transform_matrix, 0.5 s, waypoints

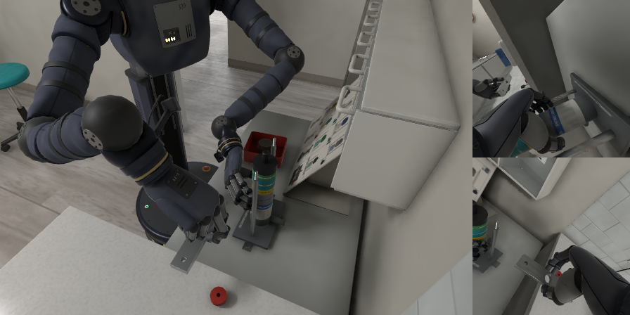R 630 -329 253, 0 -1 -100, 92 40 0, 25, tips 15 25 125, 24 65 126, 6 65 125, -10 41 57, -21 41 51. L 570 -111 100, 91 22 -34, -23 97 0, 64, tips 15 -7 125, 21 -85 125, 4 -85 125, -13 -86 122, -27 -86 109. Camera 865 -474 661, -53 51 -68, 69 72 0
right matrix: -0.395 0.919 -0.001 0.630 0.919 0.395 -0.006 -0.329 -0.005 -0.003 -1.000 0.253; gripper: 0.025; thumb: 0.015 0.025 0.125; index: 0.024 0.065 0.126; middle: 0.006 0.065 0.125; ring: -0.010 0.041 0.057; little: -0.021 0.041 0.051
left matrix: -0.332 -0.233 0.914 0.570 -0.079 0.973 0.219 -0.111 -0.940 0.000 -0.342 0.100; gripper: 0.064; thumb: 0.015 -0.007 0.125; index: 0.021 -0.085 0.125; middle: 0.004 -0.085 0.125; ring: -0.013 -0.086 0.122; little: -0.027 -0.086 0.109

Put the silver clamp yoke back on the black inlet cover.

right matrix: -0.387 0.922 -0.002 0.602 0.922 0.387 -0.005 -0.215 -0.004 -0.004 -1.000 0.273; gripper: 0.010; thumb: 0.016 0.041 0.121; index: 0.023 0.057 0.123; middle: 0.005 0.058 0.122; ring: -0.010 0.042 0.056
left matrix: -0.384 -0.280 0.880 0.493 -0.144 0.959 0.243 -0.122 -0.912 -0.034 -0.409 0.097; gripper: 0.063; index: 0.021 -0.086 0.125; middle: 0.004 -0.086 0.125; little: -0.027 -0.087 0.109
